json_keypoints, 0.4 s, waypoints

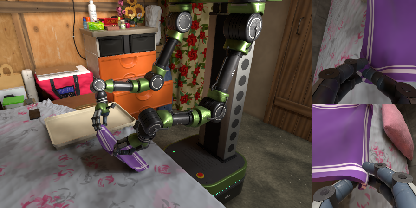R 656 -108 630, 46 73 -51, 61 15 78, 0, tips 0 -5 146, 12 6 147, -12 8 148. L 655 124 629, 64 -53 -55, -66 -1 -75, 0, tips 0 5 144, 12 -2 147, -12 -3 147. Base. Camera 911 847 1192, -48 -77 -41, -85 53 0
{"right": {"points": [600.0, -195.0, 690.7, 649.5, -109.3, 622.2, 661.7, -106.2, 637.8], "thumb": [0.0, -5.0, 146.0], "index": [11.5, 6.0, 147.2], "middle": [-11.5, 8.0, 147.6]}, "left": {"points": [578.9, 188.3, 695.7, 648.9, 124.0, 621.7, 662.0, 124.2, 636.7], "thumb": [0.0, 5.4, 143.9], "index": [11.5, -2.1, 147.3], "middle": [-11.5, -2.9, 146.7]}, "base": [0.0, 0.0, 0.000]}

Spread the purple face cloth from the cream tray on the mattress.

{"right": {"points": [643.4, -193.9, 674.0, 690.6, -109.4, 602.3, 703.4, -106.2, 617.3], "thumb": [0.0, 24.4, 126.5], "index": [11.5, -18.1, 134.3], "middle": [-11.5, -17.5, 134.3]}, "left": {"points": [622.6, 187.5, 678.6, 690.5, 124.1, 602.0, 704.2, 124.2, 616.6], "thumb": [0.0, -20.0, 127.9], "index": [11.5, 20.2, 133.9], "middle": [-11.5, 19.6, 133.8]}, "base": [-0.1, 0.0, 0.000]}
